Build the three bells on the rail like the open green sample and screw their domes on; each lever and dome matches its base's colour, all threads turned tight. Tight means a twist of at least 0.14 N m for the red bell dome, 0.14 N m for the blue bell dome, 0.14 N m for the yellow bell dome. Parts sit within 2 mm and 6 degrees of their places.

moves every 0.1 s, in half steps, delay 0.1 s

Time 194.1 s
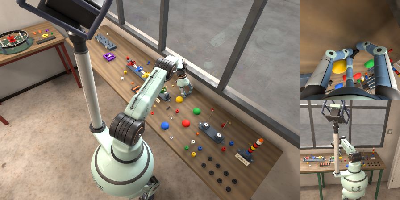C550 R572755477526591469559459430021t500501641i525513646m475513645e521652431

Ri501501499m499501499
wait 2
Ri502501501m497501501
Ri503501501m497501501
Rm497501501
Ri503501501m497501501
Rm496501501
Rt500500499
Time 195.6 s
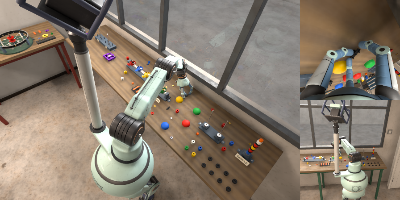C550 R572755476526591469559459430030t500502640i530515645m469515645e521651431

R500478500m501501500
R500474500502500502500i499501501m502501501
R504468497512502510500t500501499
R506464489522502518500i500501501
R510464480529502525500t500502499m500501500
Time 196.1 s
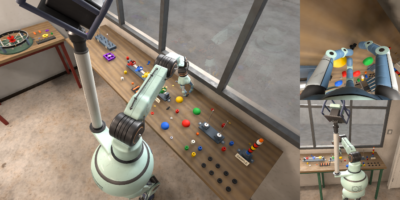C550 R573748476520595477561469427029t500501639i529516646m471516646e523641427

R512468475534502530500t500502499m500501500
R514474475532502527500t500501499
R512478477524502520500t500499500
R506488489512500512500
R502496498
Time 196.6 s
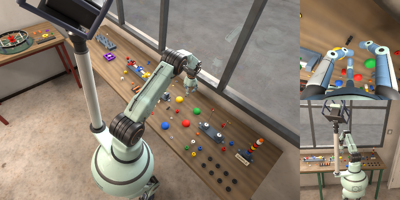C550 R575741471501600500563499422030t500502639i530517647m471517646e529629416

R500500500t500499500
hold
hold
R493496495t500501499
R488492490
R483492487t500502499
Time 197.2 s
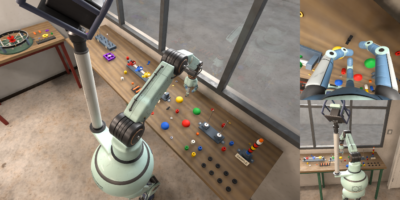C550 R574741470500600500563500422030t500502638i530517647m471517646e529627415

R483494487t500501499
R490496492t500499500
hold
hold
hold
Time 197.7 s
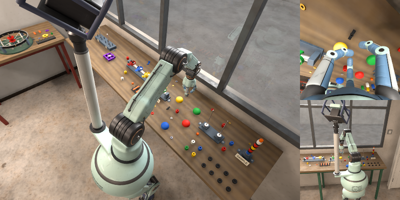C550 R571739468500600500563500422030t500501638i530517647m471517646e528624414

Rt500496502i502502500m498501501
Rt500478511i512507503m488507504
Rt500452514i525515503m473516504
Rt500437510i536521500m467519501
Rt500441500m469518497
Ri518511496
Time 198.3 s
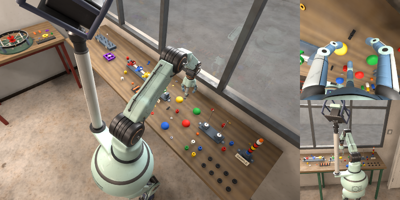C550 R571740468500600500563500422090t500459653i551529651m449530651e528624414

Rt500479494i509505497m490506497
hold
Rt500496499
Rt500498499
R505502503t500511500i490495500m509495499
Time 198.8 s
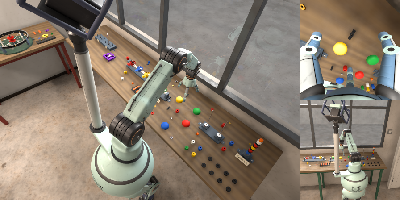C550 R571740468500600500563500422142t500418647i570541647m429541647e528624414

R512508510t500513500i489494500m510494500
R519516517i490494500
R522516520t500507499i491494499m509495499
R517514515t500506500i490494500m509495500
R509506506t500505500i490494500m509495500
